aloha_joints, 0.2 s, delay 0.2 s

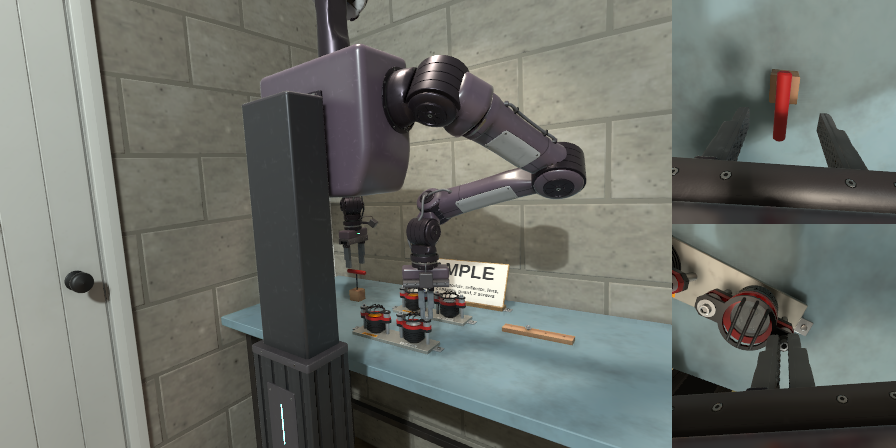R joints 54 33 -102 117 -74 -41 138, 241 -88 89, -1 0 -100, 53 -85 -1, 7. L joints 81 57 -109 94 -64 -7 37, 457 312 139, 0 0 -100, -100 -1 0, 65. Torso joints 884. Base. Camera -600 -560 439, 74 67 -11, 66 -75 -7
[1.415, 0.992, -1.898, 1.637, -1.113, -0.116, 0.638, 0.59, 0.938, 0.584, -1.772, 2.042, -1.291, -0.712, 2.416, 0.07, 0.884, 0.000, 0.000, 0.000]

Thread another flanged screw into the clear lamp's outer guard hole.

[1.414, 0.993, -1.898, 1.636, -1.113, -0.116, 0.637, 0.59, 0.982, 0.573, -1.823, 2.043, -1.264, -0.697, 2.012, 0.18, 0.884, 0.000, 0.000, 0.000]
